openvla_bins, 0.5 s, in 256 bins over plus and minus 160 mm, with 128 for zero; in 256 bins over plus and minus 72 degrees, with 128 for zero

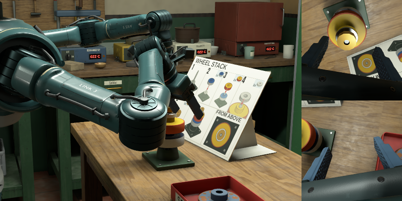R 93 27 1273, 46 68 57, 66 17 -73, 76. L 40 -26 1454, 8 97 24, 21 -25 94, 80. Base. Camera 513, 0 -98 -22

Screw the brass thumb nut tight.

128 128 128 128 128 128 177 89 111 158 132 136 93 185 128 128 128
